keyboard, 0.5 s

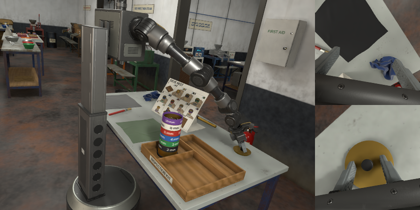R 586 625 1163, 49 87 2, 4 0 -100, 50. L -243 331 1914, 0 100 -1, 39 0 92, 110. Base. Camera 654, 4 34 94, 99 -12 0

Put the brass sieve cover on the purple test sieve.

R> x38
